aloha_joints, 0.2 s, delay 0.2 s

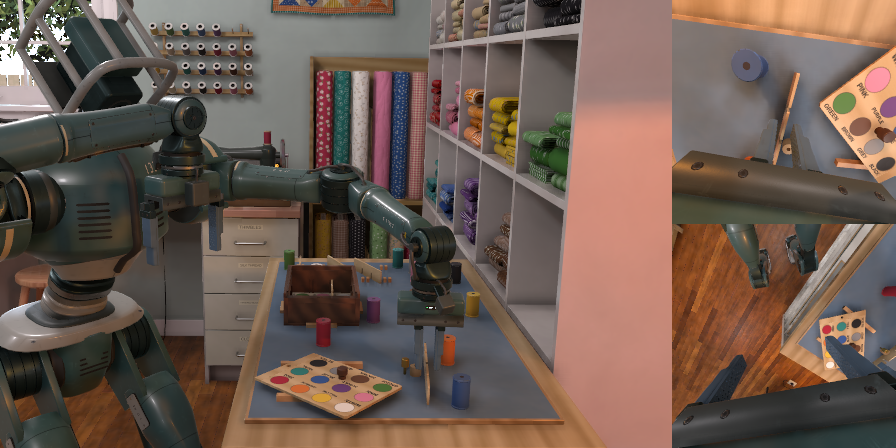R joints 114 24 -86 108 -65 96 -93, 351 -39 267, 0 0 -100, 0 100 0, 110. L joints 90 30 -102 53 -83 80 -32, 608 274 56, 0 0 -100, -81 -59 0, 20. Torso joints 320. Base. Camera 1251 -718 560, -64 74 -22, 75 66 1
[1.573, 0.528, -1.784, 0.933, -1.444, 1.404, -0.550, 0.18, 1.990, 0.413, -1.494, 1.890, -1.128, 1.674, -1.625, 1.00, 0.320, 0.000, 0.000, 0.000]

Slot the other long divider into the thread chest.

[1.535, 0.515, -1.789, 0.910, -1.451, 1.368, -0.558, 0.18, 1.989, 0.413, -1.494, 1.891, -1.128, 1.673, -1.625, 1.00, 0.321, 0.000, 0.000, 0.000]
